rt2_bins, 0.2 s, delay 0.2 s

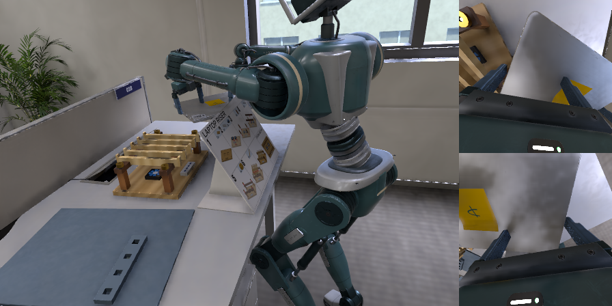R 513 -78 187, -3 15 -99, 1 -99 -15, 110. L 604 131 198, 2 -13 -99, 4 -99 13, 110. Base. Camera -545 881 605, 70 -57 -43, -66 -74 -9

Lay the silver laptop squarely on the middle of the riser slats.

0 128 128 128 127 128 129 0 128 128 128 128 128 128 1 130 132 152
